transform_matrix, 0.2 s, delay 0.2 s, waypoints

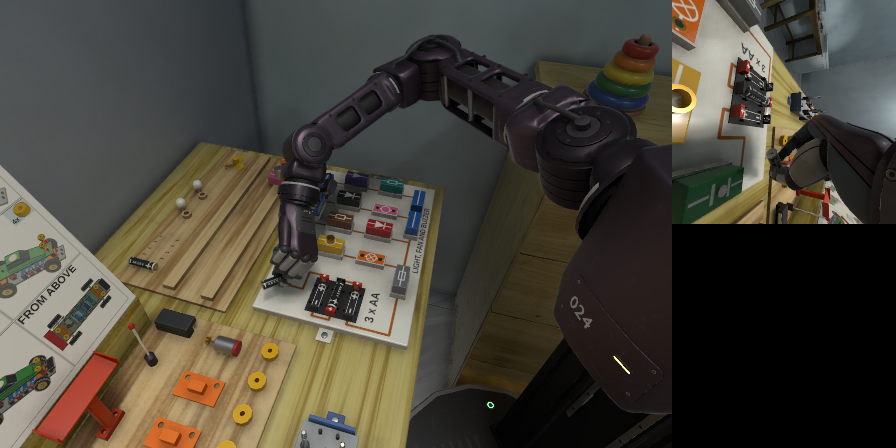R 424 -260 59, 57 13 -81, -23 97 -1, 3, tips 13 27 104, 13 48 105, 5 38 53, -8 35 48, -18 35 43. Base. Camera 444 150 568, -18 -69 -70, -97 24 2
matrix: -0.791 -0.229 0.568 0.424 -0.189 0.974 0.128 -0.260 -0.582 -0.006 -0.813 0.059; gripper: 0.003; thumb: 0.013 0.027 0.104; index: 0.013 0.048 0.105; middle: 0.005 0.038 0.053; ring: -0.008 0.035 0.048; little: -0.018 0.035 0.043
base: 0.000 0.000 0.000

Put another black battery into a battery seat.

matrix: -0.782 -0.271 0.561 0.416 -0.223 0.963 0.154 -0.255 -0.582 -0.005 -0.813 0.048; gripper: 0.001; thumb: 0.014 0.033 0.102; index: 0.014 0.042 0.104; middle: 0.005 0.037 0.055; ring: -0.008 0.036 0.048; little: -0.018 0.034 0.043
